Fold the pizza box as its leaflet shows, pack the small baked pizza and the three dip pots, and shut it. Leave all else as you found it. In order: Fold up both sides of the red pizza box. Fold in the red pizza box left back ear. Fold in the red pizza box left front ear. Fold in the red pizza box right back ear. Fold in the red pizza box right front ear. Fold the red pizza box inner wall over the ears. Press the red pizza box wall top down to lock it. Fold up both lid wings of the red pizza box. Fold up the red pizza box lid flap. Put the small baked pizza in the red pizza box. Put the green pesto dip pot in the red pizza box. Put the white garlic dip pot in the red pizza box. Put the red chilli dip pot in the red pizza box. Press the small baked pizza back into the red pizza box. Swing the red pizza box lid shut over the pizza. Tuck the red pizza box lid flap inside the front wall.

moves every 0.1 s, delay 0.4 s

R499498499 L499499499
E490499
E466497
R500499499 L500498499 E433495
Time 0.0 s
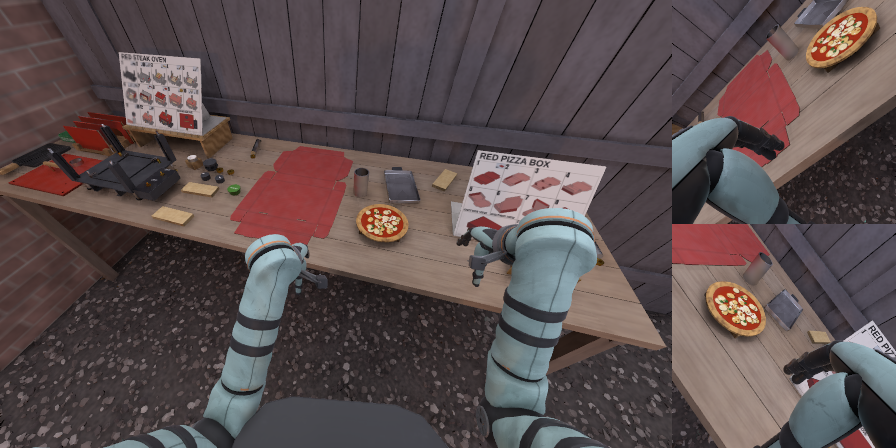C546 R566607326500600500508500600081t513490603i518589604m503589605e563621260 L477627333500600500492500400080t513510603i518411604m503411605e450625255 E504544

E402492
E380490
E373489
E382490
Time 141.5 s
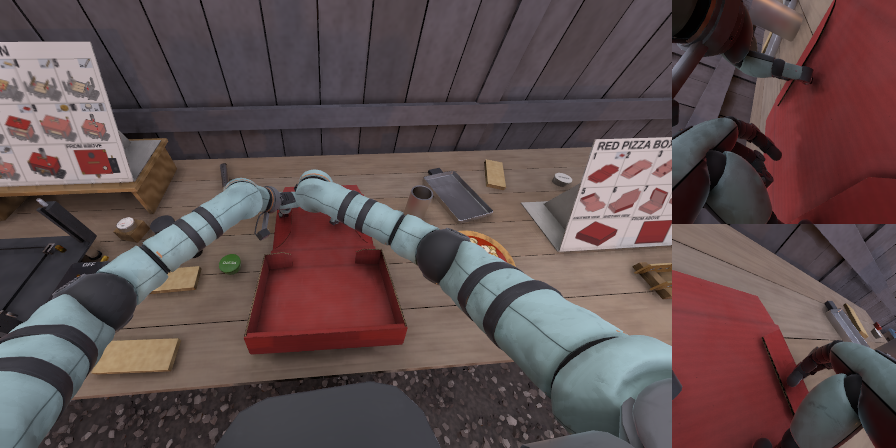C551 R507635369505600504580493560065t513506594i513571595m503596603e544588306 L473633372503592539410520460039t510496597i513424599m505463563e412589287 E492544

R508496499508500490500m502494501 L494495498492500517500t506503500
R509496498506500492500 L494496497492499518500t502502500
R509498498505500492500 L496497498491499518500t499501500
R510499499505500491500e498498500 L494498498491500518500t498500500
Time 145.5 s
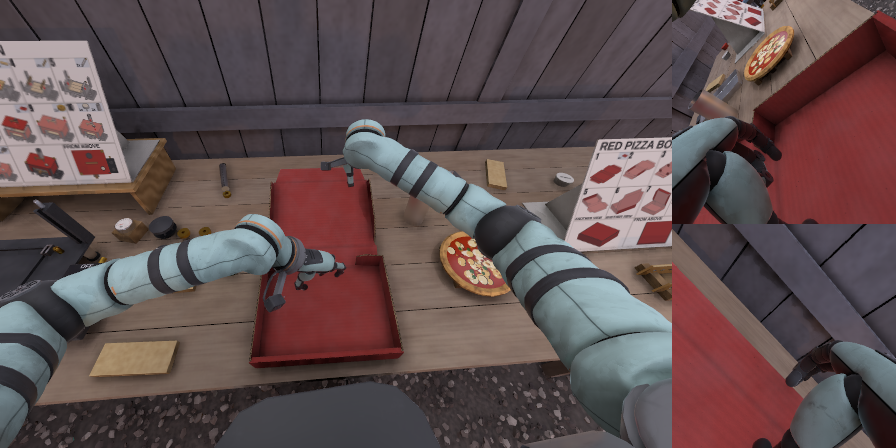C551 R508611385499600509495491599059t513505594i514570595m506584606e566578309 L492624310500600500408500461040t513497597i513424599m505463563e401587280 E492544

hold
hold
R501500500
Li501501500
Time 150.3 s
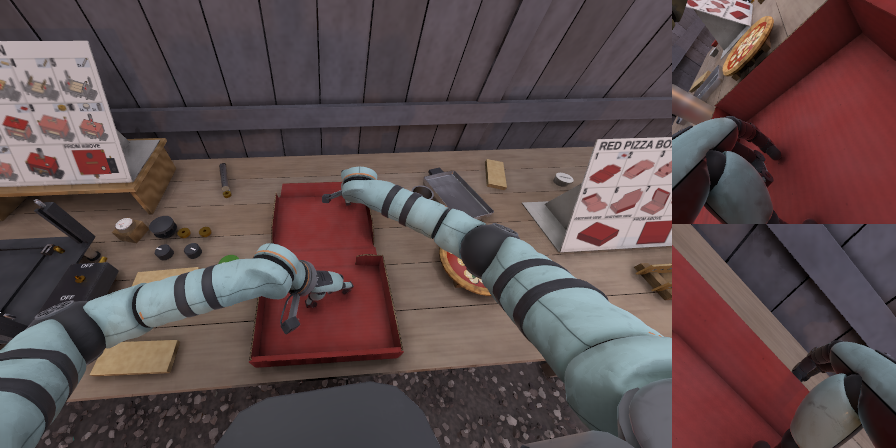C551 R507632391499597525495475597060t513504594i514570596m506583607e563585306 L495635307499600500408500460041t513497598i513424599m505463563e404594277 E492544

R510475472498498500500 L479472514499488500500
R514476464497498500500 L475475517500485500500
R516478458496498499500 L473477518500483500500
R515478456497498499500e529495491 L472478519500483501500
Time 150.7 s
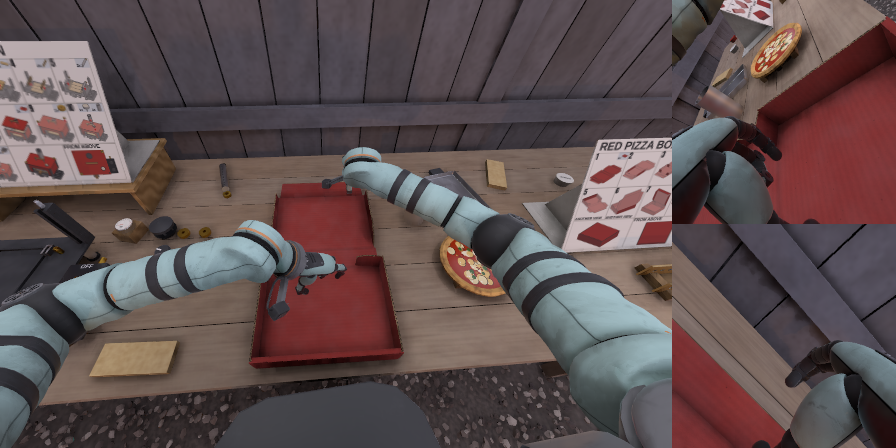C551 R508618389499597524495476597060t513504594i514570596m506583607e567581307 L491618309500600501412500453041t513497598i513424599m505463563e400585280 E492544

R515478457497498500500 L472478520500483501500
R516478457496497500500 L472478519500483500500
R516478457495497499500 L472478519501483500500
R515478457495498499500 L472478519501482501500
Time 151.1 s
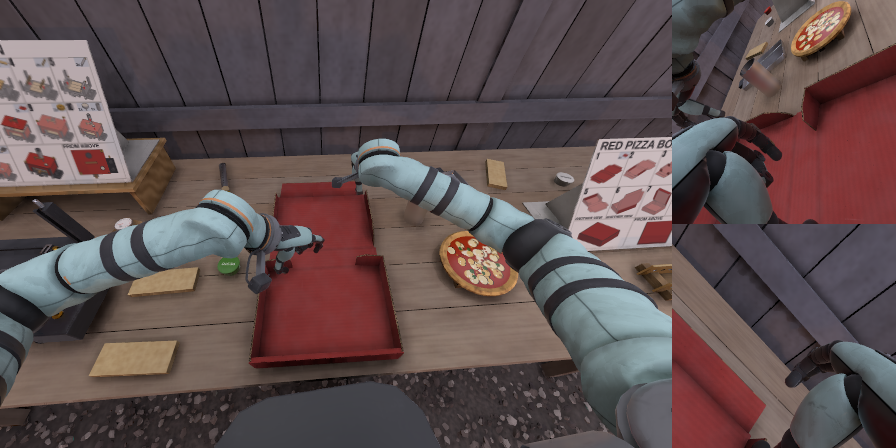C551 R513608374498598521492479597060t513504594i514570596m506583607e579581304 L480607317501600500424500435041t512497598i513424599m505463563e393576280 E492544

R511483467 L478482514500486501500
R506492484498499499500 L490492506
hold
hold
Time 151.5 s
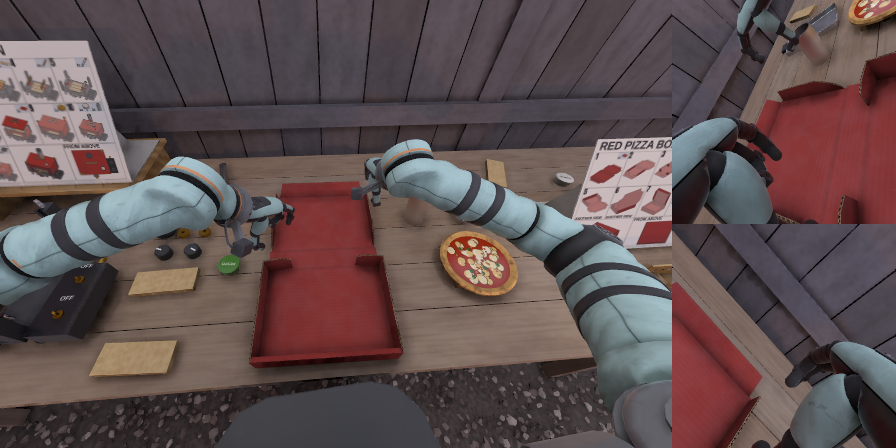C551 R520598356497599517488483598060t513504594i514570596m506583607e592578299 L467598326501600500444500417041t512497598i513424599m505463563e387568279 E492544

hold
hold
R500498498 L500498498
hold
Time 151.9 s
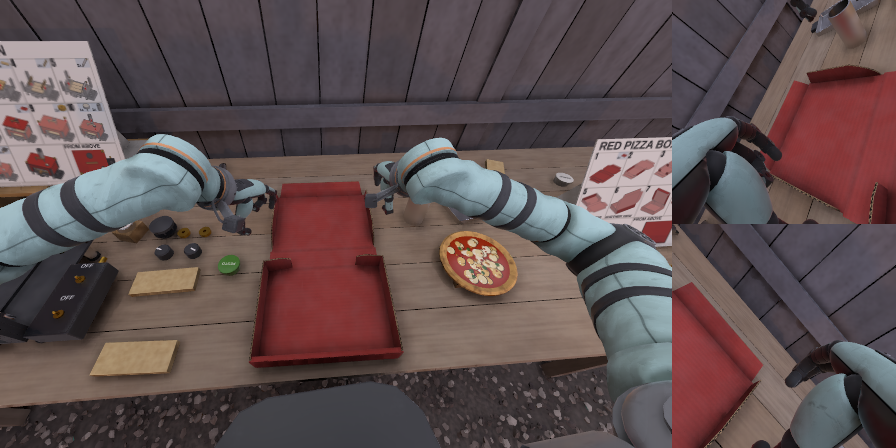C551 R523594347498599515486485598060t513504594i514570596m506583607e596575298 L462594330500600500455500411041t512497598i513424599m505463563e385564279 E492544

L500499498
hold
hold
hold
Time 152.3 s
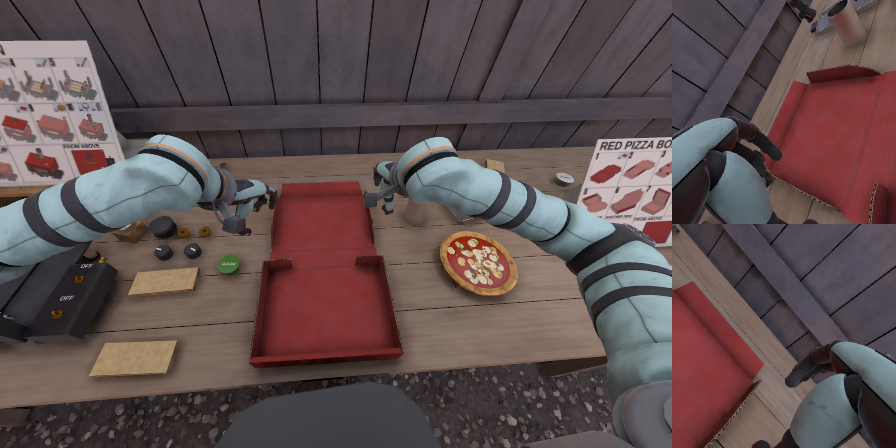C551 R523594347498599514486486598060t513504594i514570596m506583607e596575298 L462594330500600500455500411041t512497598i513424599m505463563e385564278 E492544

B496498498
B485492493
B472485486
B463480482
B460478481
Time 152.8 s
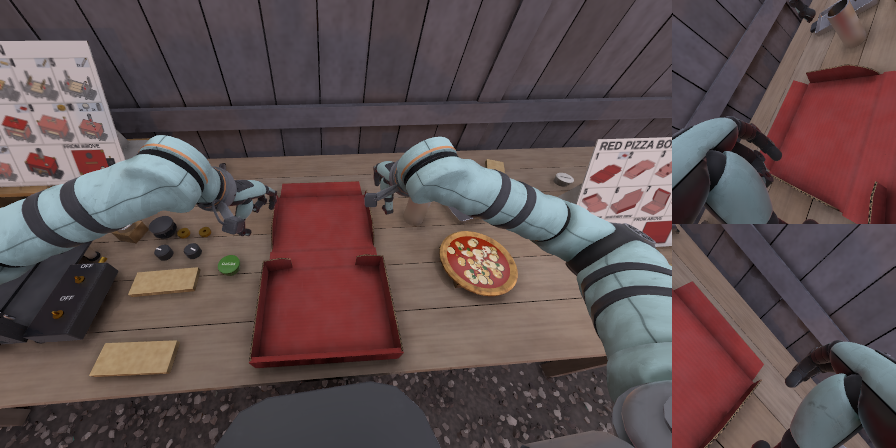C551 R523594347498599514486486598060t513504594i514570596m506583607e596575298 L462594330500600500454500411041t512497598i513424599m505463563e385564278 E492544

B466481483
B478488489
hold
hold
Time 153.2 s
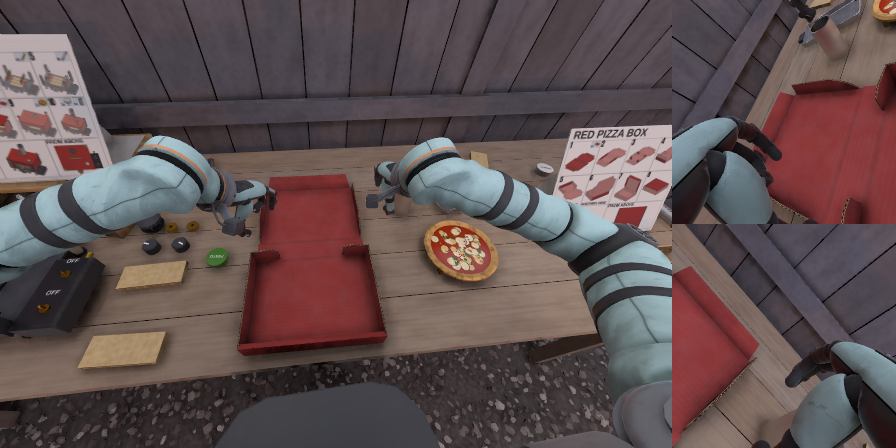C551 R523594346498599514486486598060t513504594i514570596m506583607e598574296 L462594329500600500455500411041t512497598i513424599m505463563e386563277 E492544

hold
hold
hold
hold
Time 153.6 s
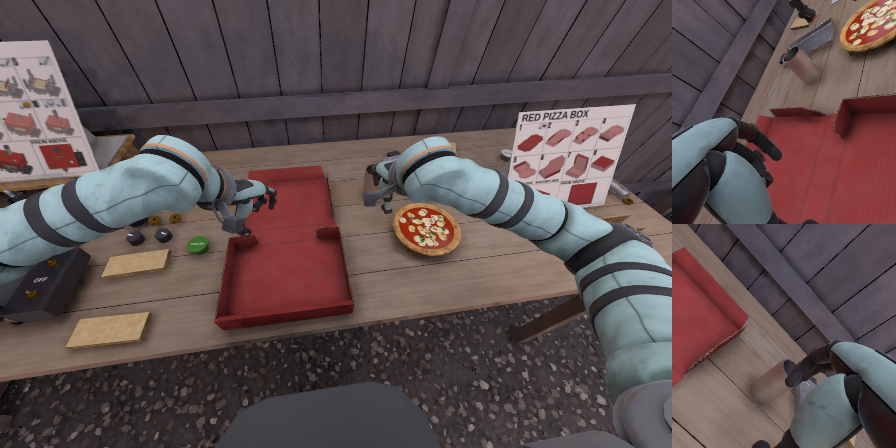C550 R522594349497599515486485598060t513504594i514570596m506583607e593575301 L461593331499600500455500411041t512497598i513424599m505463563e382564281 E492544

hold
hold
hold
hold
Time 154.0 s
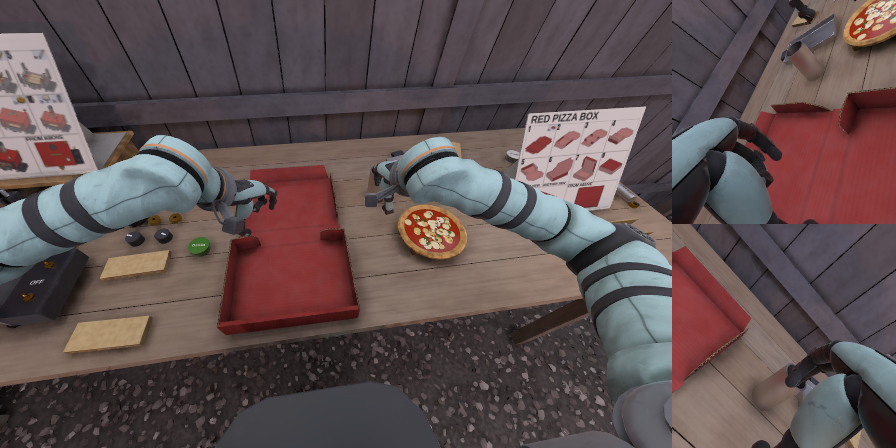C551 R523594347498599514486486598060t513504594i514570596m506583607e597575297 L462594329500600500454500411041t512497598i513424599m505463563e385564278 E492544

Rt500499503i499507504m499469489
Rt499496508i499512509m499453461
Rt500490510i499515508m499459461
Rt500488507i499514503m501482468
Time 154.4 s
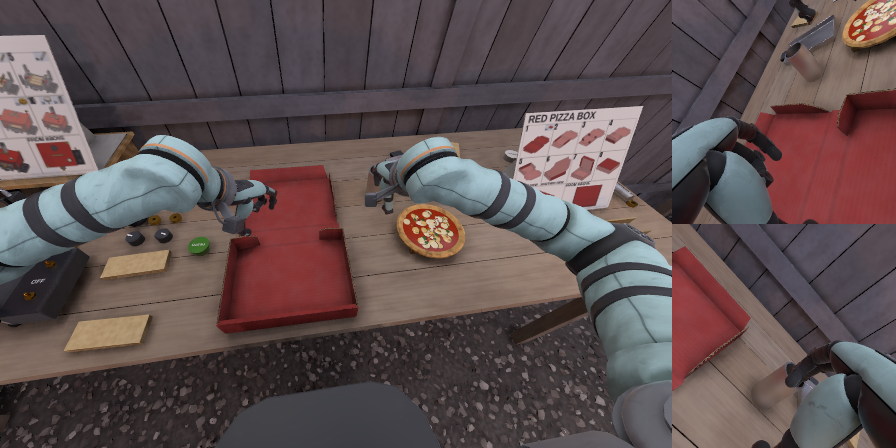C551 R523594347498599514486486598060t513504594i514570596m506583607e596575298 L462594330500600500455499411041t512497598i513424599m505463563e385564278 E492544

Ri500506500
Ri500503499m501500494
Rt500498499
hold
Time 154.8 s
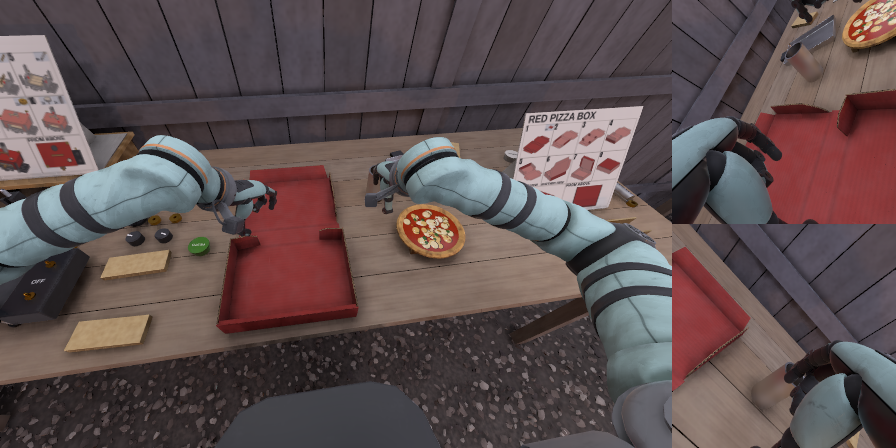C551 R523594347498599514486486598049t512499601i513582604m504539576e596575298 L462594330500600500454500411041t512497598i513424599m505463563e385564278 E492544

hold
hold
hold
hold
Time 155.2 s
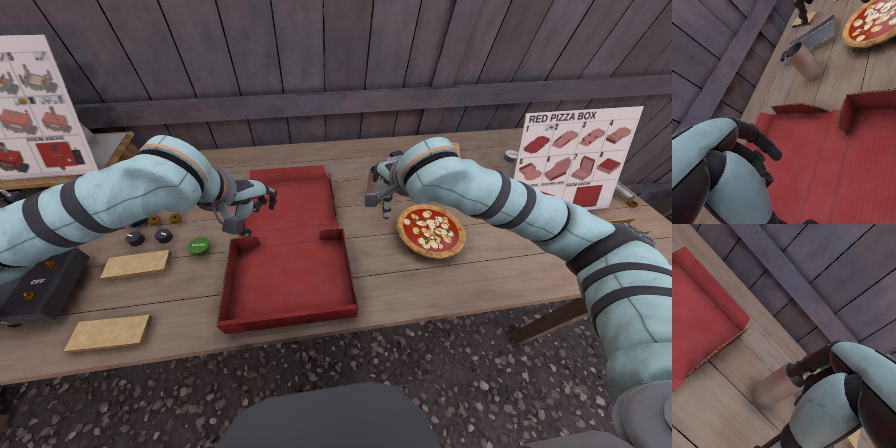C551 R523594347498599514486486598059t513491604i513589604m505537563e596575298 L462594330500600500454500411041t512497598i513424599m505463563e385564278 E492544

hold
R519500496499502503500 L521501499500493497500t500503504i500495506
R538502492498504506500 L543503498500486494500t500509507i500490506
R546504491498505507500 L552503498500484493500t500512505i500489504
R547504492497506507500 L552503498501484493500t501510501
R545503492497506507500 L550503498501484493500t500505499i500497499
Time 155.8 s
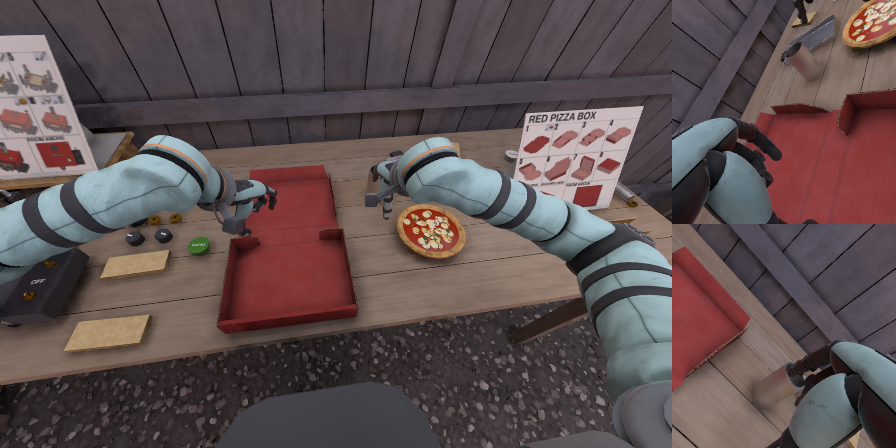C551 R524594347497599514486486598061t512490603i513589603m505537563e596575298 L463594330500600500456500410041t512497598i513424599m505463563e385564278 E492544

R543503492498505507500 L548503498500484492500
R542503491498505507500 L548504498500484492500
R543503491497505507500e523482459 L548504497501483492500
R544503491497505507500e518482460 L549503497501483492500
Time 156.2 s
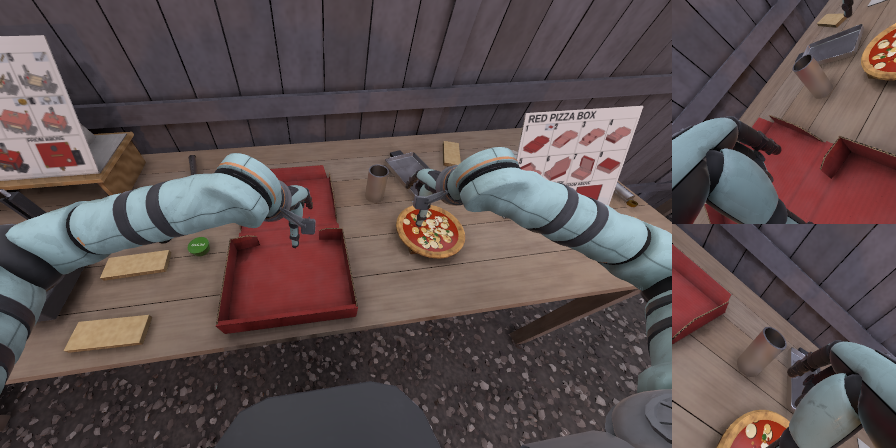C551 R543596343488599511496489599061t512490603i513589603m505537563e612572283 L485596329511599501479503402058t513509604i513413604m505463563e400566290 E492544

R544504492497506506500e516482461 L549503498501484492500
R543504491497506506500e511485465 L548504497501484492500
R542504491498505507500e508492466 L548504498501484492500
R543504491498505507500e505501468 L548503498500484492500
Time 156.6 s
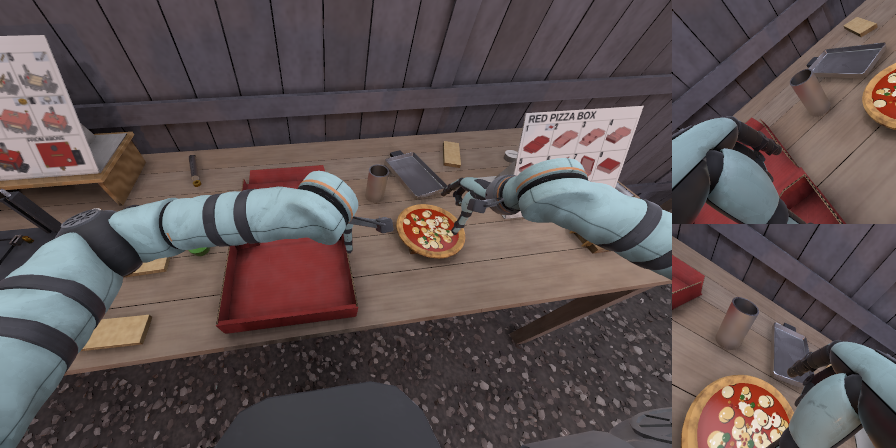C551 R562598340477597508504493600061t512490603i513589603m505537563e625564264 L507598329521598505505504400060t512511603i513413604m505463563e422568297 E492544

R540507493497505506500e502508475 L545507499500485493500e550489492
R523519505498504503500e499514496 L527519508501490495500e531480497
R506533517e495523516 L507533519e512482501
R496540525e491532523 L497540526e507487501
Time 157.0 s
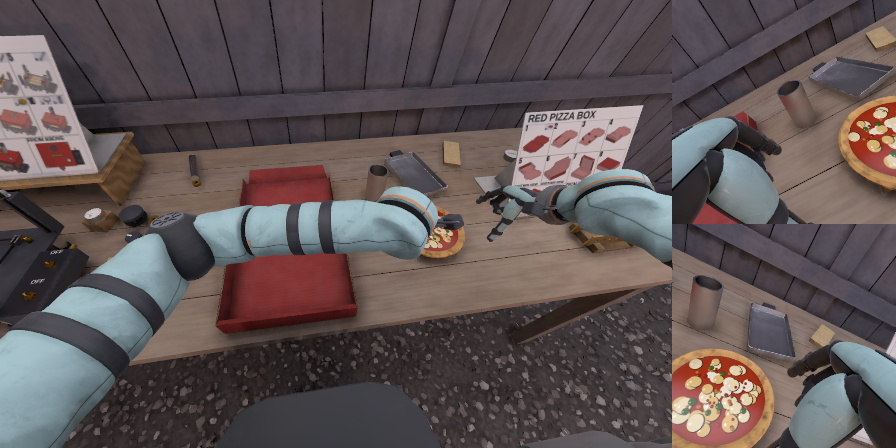C551 R581600336467594507513497599061t512490603i513589603m505537562e630557247 L530600329530595511529502404060t512511603i513413604m505463563e446570298 E492544

R493539524e488536522 L494538526e509492499
R494523514e491523514 L495522516e506496499
hold
R498498498501500500500
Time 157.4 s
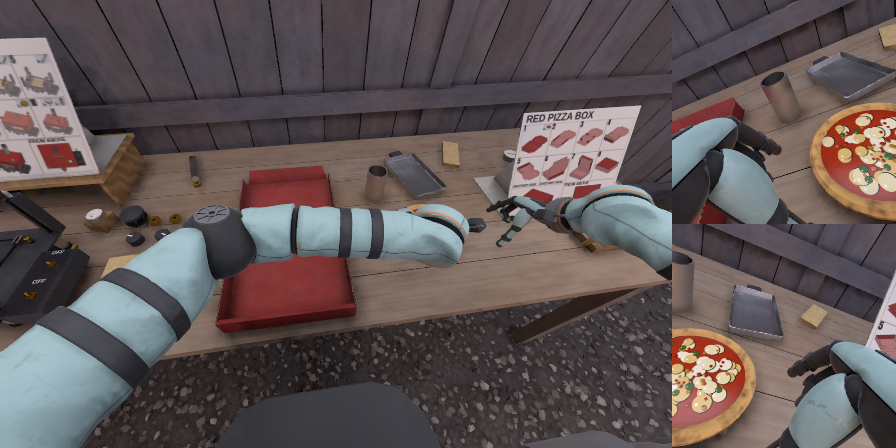C551 R589612341463593506517500599061t512490603i513589603m505537562e628564245 L540612334533593515541501409060t512511603i512413604m505463563e460564296 E492544

hold
hold
R499499500
hold
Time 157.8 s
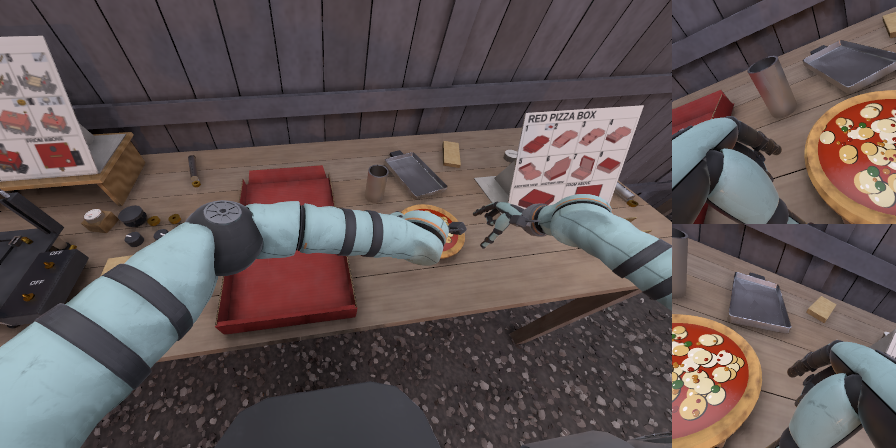C551 R588620346463593506517500599061t512490603i513589603m505537562e626573250 L539621339534593515541500409060t512511603i512413604m505463563e463562295 E492544

hold
L499498499
hold
hold
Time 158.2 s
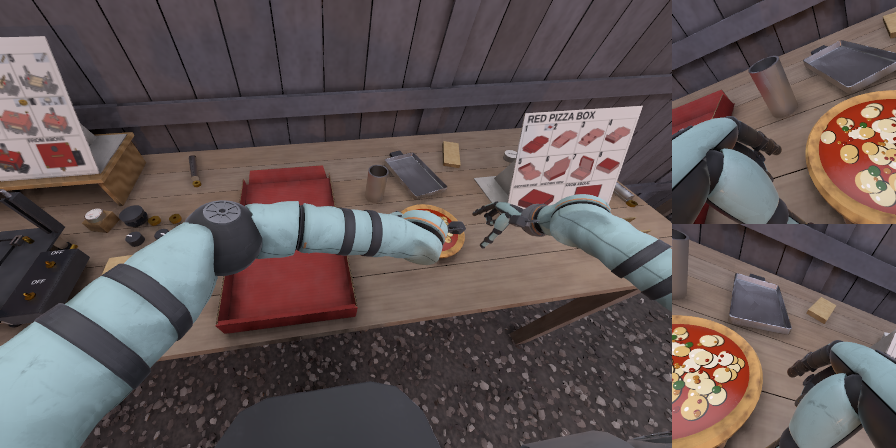C551 R588620346463593507517500599061t512490603i513589603m505537562e626573250 L539621340534593515541500409060t512511603i512413604m505463563e463562296 E492544

hold
hold
hold
hold
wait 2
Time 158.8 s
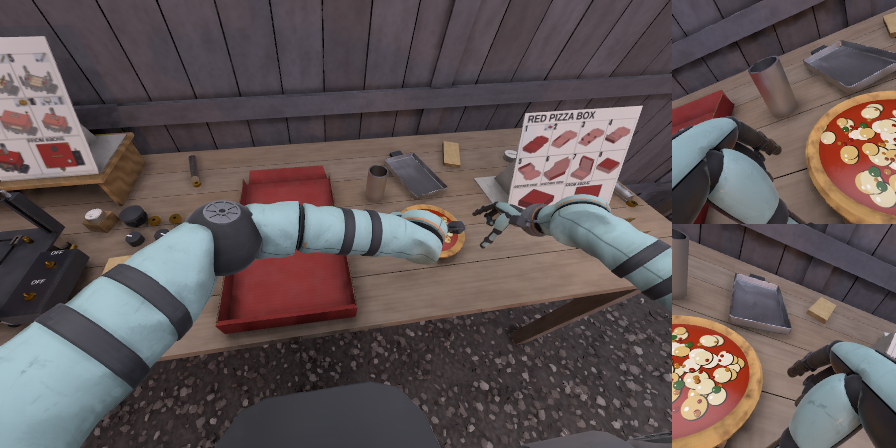C551 R588620346463593507517500599061t512490603i513589603m505537562e626573250 L539621340534593515541500409060t512511603i512413604m505463563e463562296 E492544

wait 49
R498498499 L498499499
R496498499 L496499499 B499498500
R493498499 L493498499 B499495500
R492499499 L491498499 B499492499
R490499499 L489498499 B498489499
R487499499 L487498499500499500500 B498488499
R485498499 L485498500 B498487499
R484497500 L484499500 B498487499
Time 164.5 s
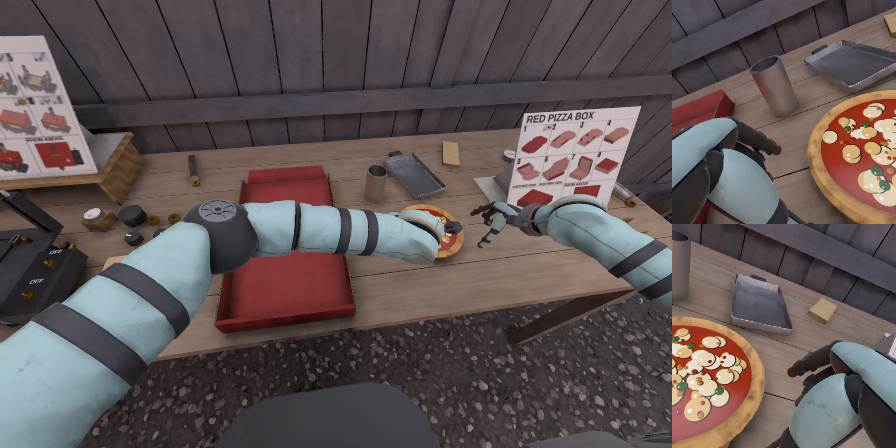C551 R586620346463593507517500599061t512490603i513589603m505537562e626574251 L537621340534593515541500409060t512511603i512413604m505463563e461562296 E492544

R485498500 L486499499 B498487499
R487498500 L488498499 B498489499
R491498499 L490498499 B499491500
R493498498 L492498499 B499494500
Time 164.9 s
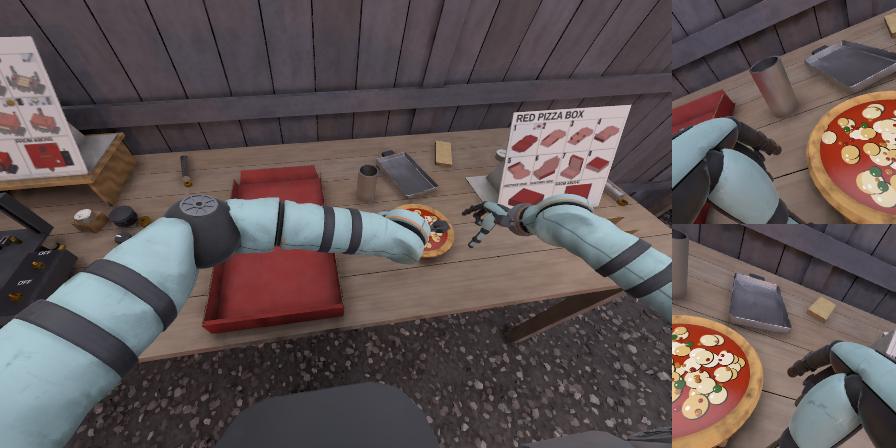C551 R580621346463593507517500599061t512490603i513589603m505537562e624576253 L531621340534593516541500409060t512511603i512413604m505463563e455562298 E492544

R495498499500499500500
hold
hold
hold
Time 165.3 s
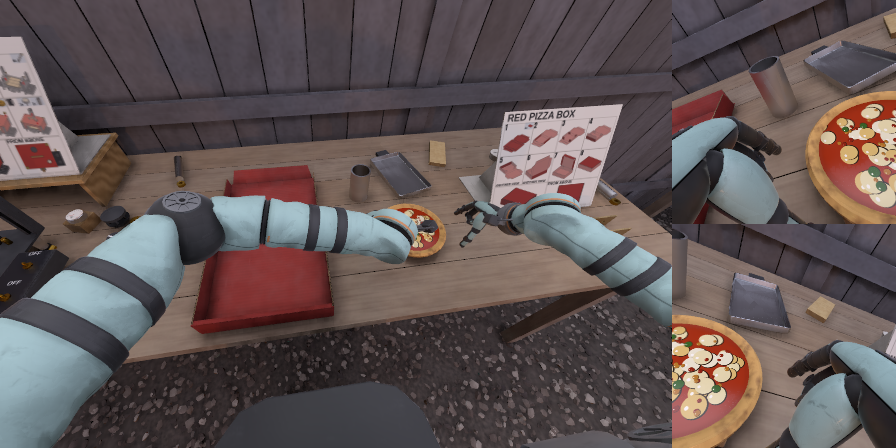C551 R576620347463593507517500599061t512490603i513589603m505537562e622578255 L526621340534593516541500409060t512511603i512413604m505463563e450562299 E492544

hold
hold
hold
hold
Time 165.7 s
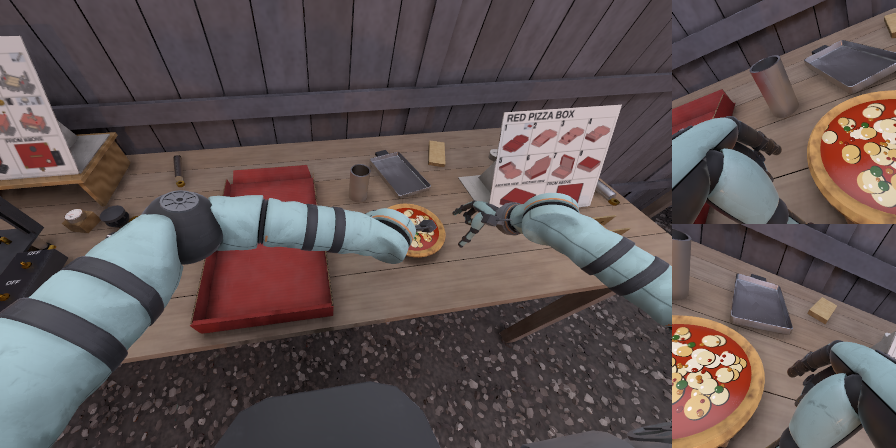C551 R575620347463593506516500599061t512490603i513589603m505537562e623578255 L526621341534593515541500409060t512511603i512413604m505463563e450562299 E492544

hold
hold
hold
hold
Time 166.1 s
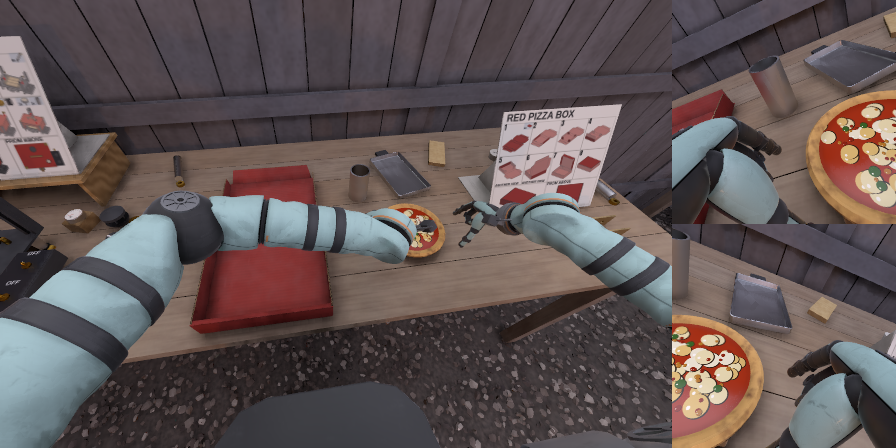C551 R575621347463593506516500599061t512490603i513589603m505537562e623578255 L526621341534593515541500409060t512511603i512413604m505463563e450562299 E492544

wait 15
R495510507 L502510507
R491522514 L505522514
R492524511 L506524511
R494520503 L504521505
R493511499 L504511501
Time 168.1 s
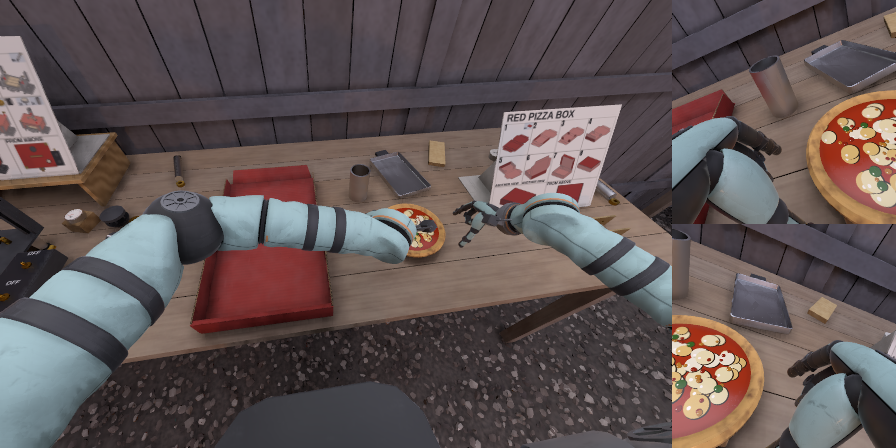C551 R575620347463593506516500599061t512490603i513589603m505537562e623578255 L526621341534593515541500409060t512511603i512413604m505463563e450562299 E492544

R492502499 L506502500
R491498500 L507498502
R492498500 L506498503
R495498500 L504498501
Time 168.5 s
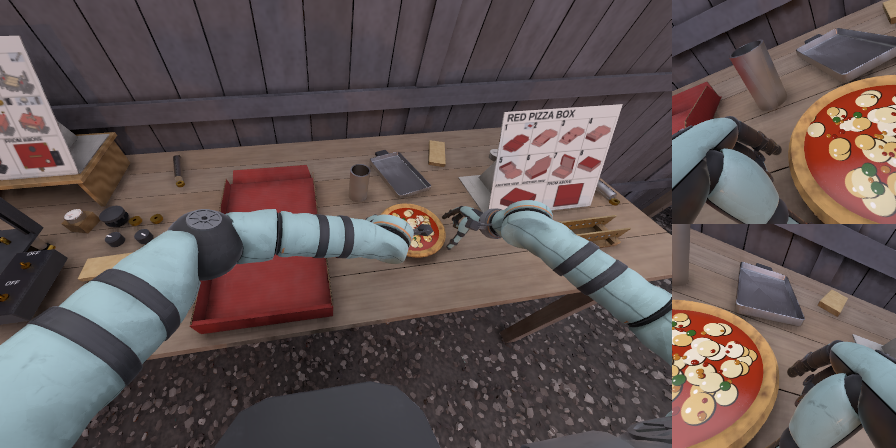C551 R573630351463593506516500599061t512490603i513589603m505537562e618586258 L529630345534593515541500409060t512511603i512413604m505463563e455568296 E492544

Lt501500500i502499500
Rt502500500i502498501
Ri503497502 Lt502500500
Li503501501
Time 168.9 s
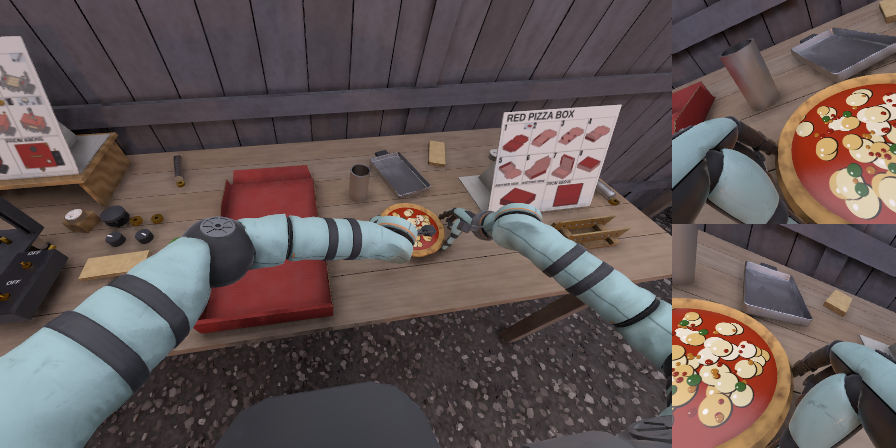C551 R570632352463593506516500599061t512490603i512590603m505537562e617588260 L532632347534593515541500409060t512511603i511412604m505463563e459569295 E492544

Rt502500500i503496502 Lt502500500i504502501
Rt502500500i503495502
Ri504495502 Lt502500500
Rt502501500i504495502 Li504503502
R497494498i504495502 L500493499
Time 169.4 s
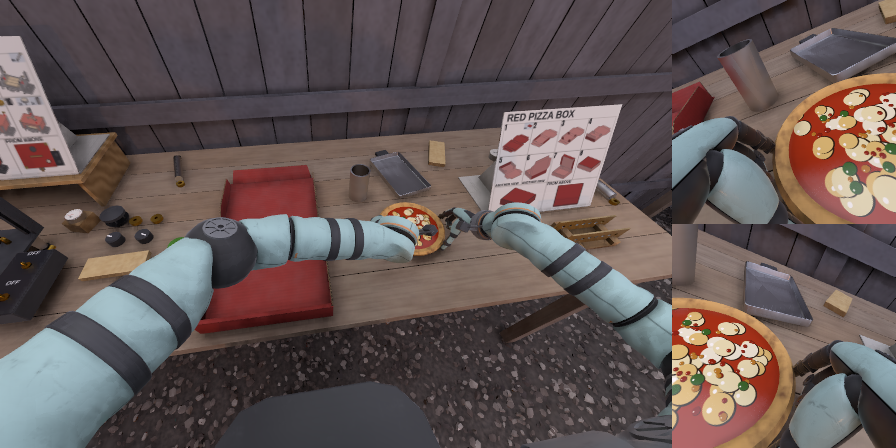C551 R569632352463593506517500599062t512490603i511591603m505537562e617588260 L532632347534593515542500409062t512511603i511409603m505463563e459569295 E492544

R497484498t502502500 L500484499t502499500i504504502
R494477497t502503500i504494502 L498477497i504505502e495486506
R489475495500499499500 L493475494i504505502e489484507
R483475493t502504501i505493502 L486475492t503499500i504506502e481486508
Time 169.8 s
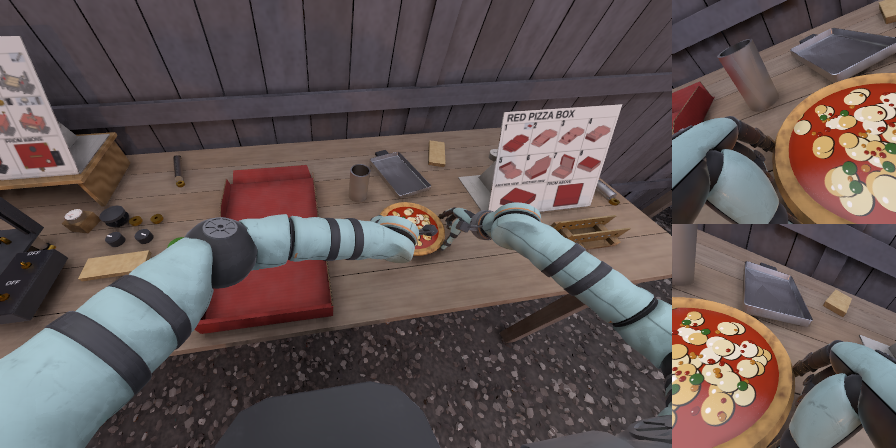C551 R569632352463593507517500599062t513490603i512590603m505537562e617588260 L532632347534593515542500409062t512511603i512409603m505463563e459569295 E492544

R476474490500499498500t502503501i505492503 L480475490500501499500t504499500e474486508
R469477487499499498500i504490504 L474478487i504506503e469488507
R464481485499499497500i504488504 L469483485t505498501i504507503e464489505
R460486483499499497500i504488503 L465488483500501499500t504497501e463491504
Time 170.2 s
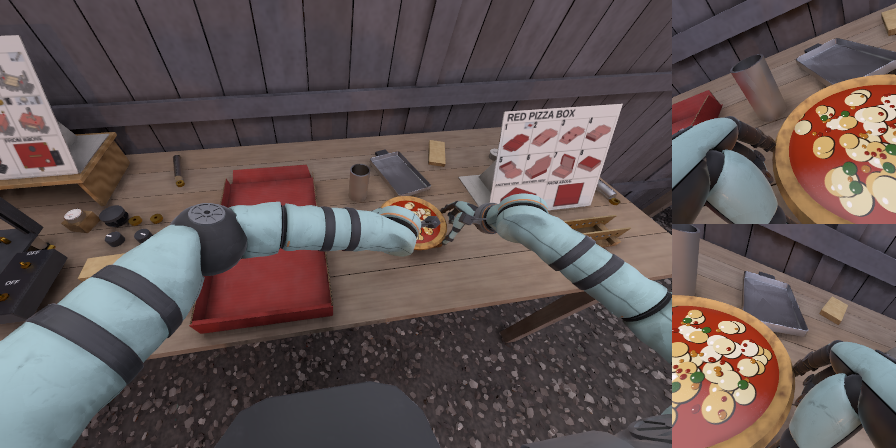C551 R568624351464593506517500599060t513491602i512591603m505537562e618584261 L530624346534593516542500409062t512511603i513409603m505463563e456564297 E492544

R457489482499499497500 L462490482t503495501
R455492481500499496500i504490502 L461493482t503494501i503508502
R455495481500498496500i504489503 L461496482500500500500
R454497481499498496500i504488503 L461498481500500499500t504497501i504509503
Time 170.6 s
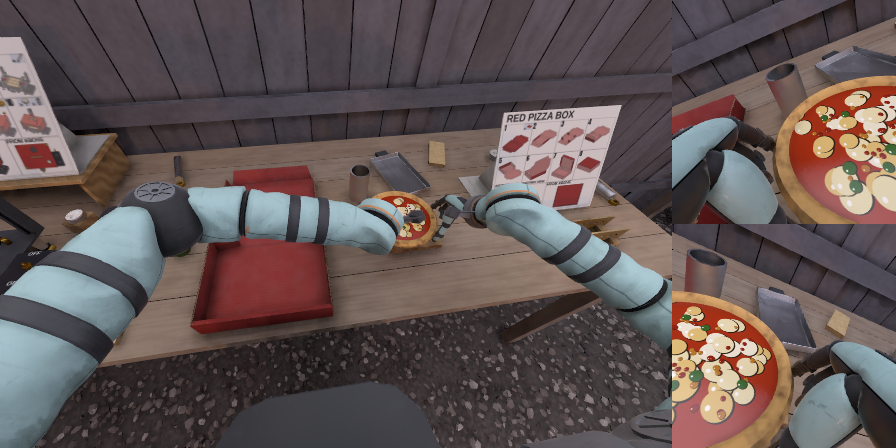C551 R557616347468595506518500598059t513492603i513589604m505537562e617583266 L519616342535592516542500409062t513511602i513409603m505463563e442559301 E492544

R455498481499499496500i504487503 L461498481e461496490
R454498480499499497500 L460499481i504510504e459503486
R454497480499498497500 L460499481500501500500t505497501i504511503e458510481
R455498480499498496500 L461499482t506496501i504512504e457514477
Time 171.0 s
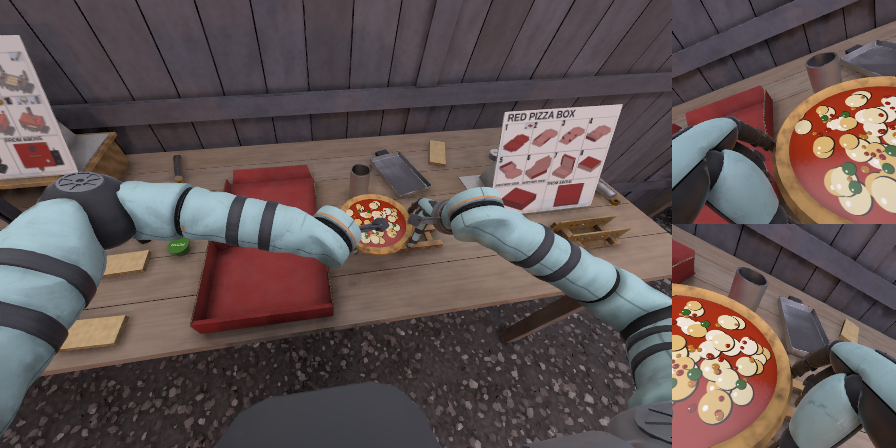C551 R539613339474596505518499598057t513492603i513587604m505537562e609587276 L502613334536592517542500409059t512508603i513409603m505463563e424556300 E492544

R455498480499498496500 L461499482500501499500i504512503e458513473
R454498480499499496500t503501500 L461499481i504513504
R454498480499499496500i505489503 L461498481i504514504
R458499482499498496500t504501500 L464500483500500499500i504515504
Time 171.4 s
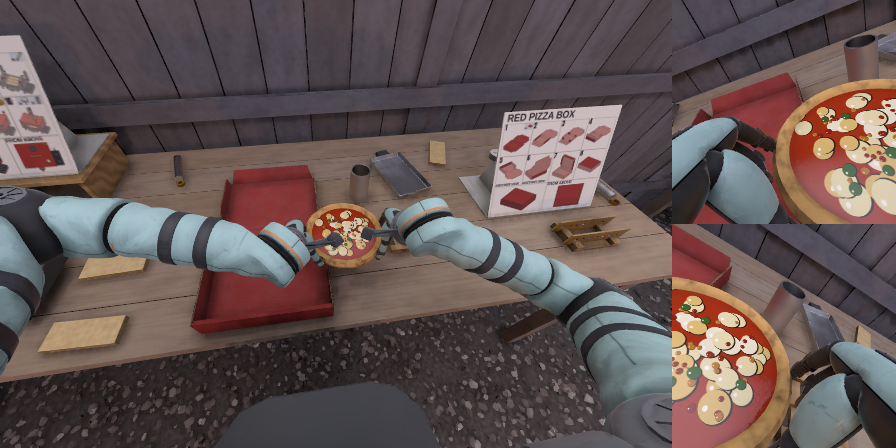C551 R521613332479598504518499598056t512492603i513585604m505537562e594594286 L484613327536592517542500409060t512509603i513410603m505463563e405557294 E492544

R464501483499498497500 L470502485t506497501
R468503484499499498500i505488503 L475504486
R469503485499499498500 L476504487501501500500e480492475
R476502488500498498500i505489502e476495506 L483503490t507496501
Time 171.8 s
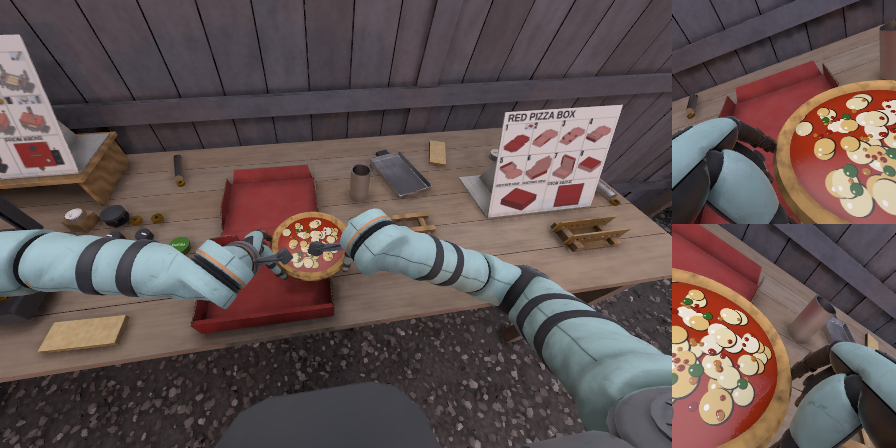C551 R503613325486599503518500598056t512492603i513585605m505537562e574599294 L466613320537591517542500409059t512509603i512411603m505463563e387559281 E492544

R487499492t505502500i505489502e490493506 L494501494i505514503
Lt507496500
Li506514503
Rt505501501
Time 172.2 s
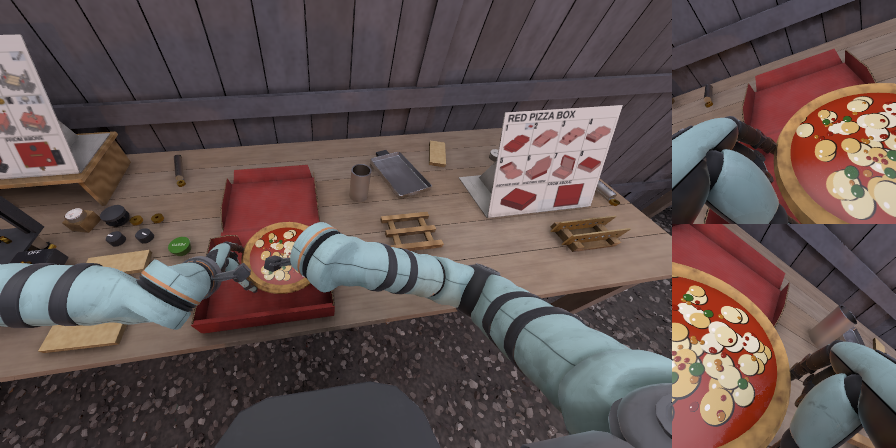C551 R490615320491600502518500598056t512492603i513585605m505537562e558601295 L452615314538591518542500409060t512510603i512412604m505463563e375556269 E492544

L505498499500501499500t508497500
Rt506501501 L504498499
Lt507497501
hold
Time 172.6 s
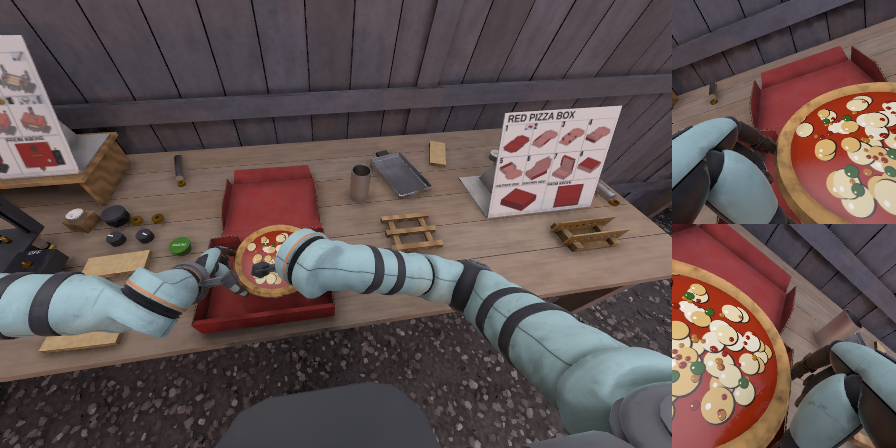C551 R487616319492600502517499599056t512493602i513585605m505537562e556599297 L449616313538591518542501409059t513509603i512412604m505463563e374556266 E492544

hold
Lt506497501
hold
Ri506489503
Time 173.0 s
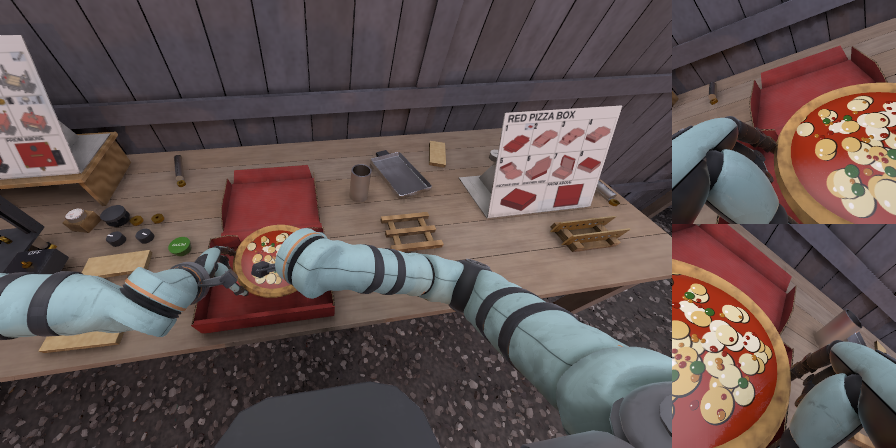C551 R487616319492600502517500599056t513492603i513585605m505537562e556599297 L449615313538591518542500409060t513510602i513412604m505463563e374555266 E492544

hold
Li506514504
Lt505497500
hold
Lt505497500
Rt505501499
Lt505497500
Rt506501499
Rt503502500
Rt503503501
hold
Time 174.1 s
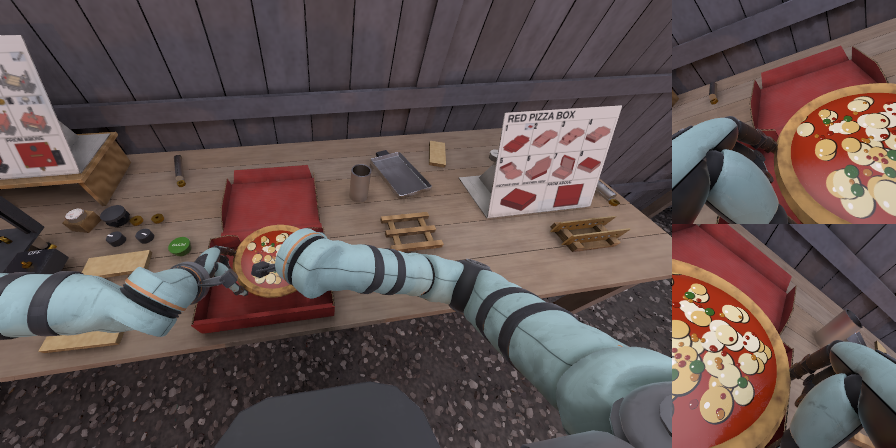C551 R487616319492600502517500598056t513492603i513585605m505537562e556599297 L449615313538591518543500410059t512509602i513411604m505463563e373555266 E492544

Rt505502501
Rt504502500
Rt504502500 Lt504497501
hold
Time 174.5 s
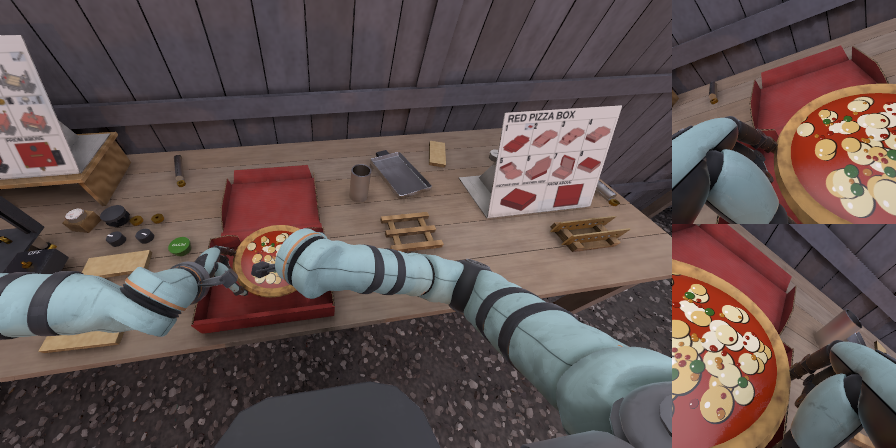C551 R487616319492600502517499598056t513492602i513585605m505537562e556599297 L449615313538591518543500410059t512509602i513411604m505463563e373555266 E492544

hold
hold
hold
hold
hold
hold
Lt505498500
hold
hold
hold
hold
hold
hold
hold
Lt504497501
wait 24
R499509496 L506510498
R499521496 L507522498
R499525497 L507526498
R500525497 L506525499t505498500
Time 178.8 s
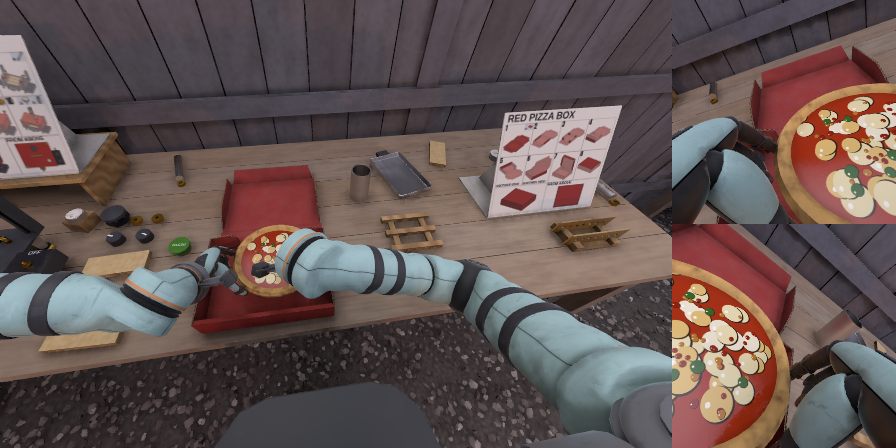C551 R487616319492600502517499598056t513493602i513585605m505537562e556599297 L449615313538591518543500410059t512509602i513411604m505463563e373555266 E492544

R499520497 L506520499
R498515497 L506515498
R498512497 L506513498
R498510497 L504510498e503505503
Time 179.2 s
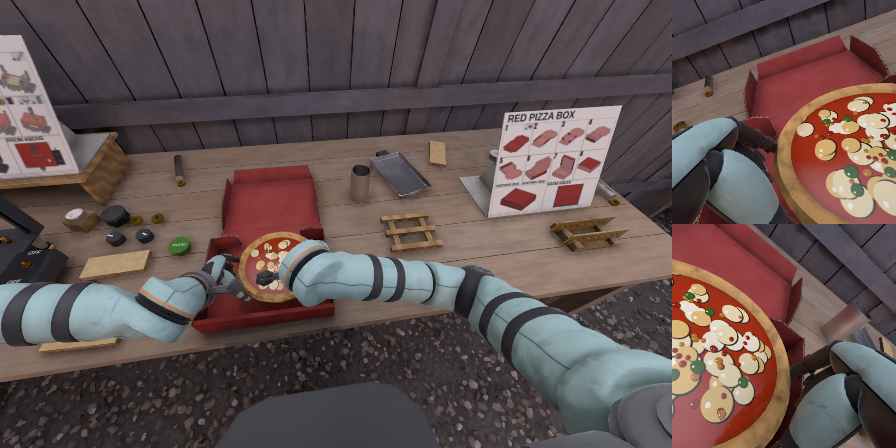C551 R487624318492600502518499598056t513493602i513585605m505537562e559601295 L449624313538591518543500410058t512509602i513411604m505463563e374562266 E492544

R500505497 L500505496
R502501497 L496501495
R502499497i504490502 L493500493
R503499497i503492501 L492499493
